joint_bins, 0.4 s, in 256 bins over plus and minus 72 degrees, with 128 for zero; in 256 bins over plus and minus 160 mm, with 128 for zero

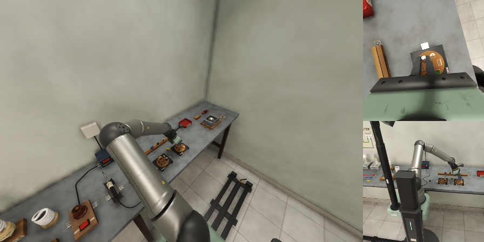R joints -8 57 -57 105 37 29 41, 449 -384 844, -9 -48 -87, -98 18 0, 12. Torso joints 495. Base. Camera -7 86 1522, 55 -59 -58, -73 -68 0

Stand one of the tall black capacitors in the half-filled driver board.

127 129 127 127 128 130 130 1 128 128 128 128
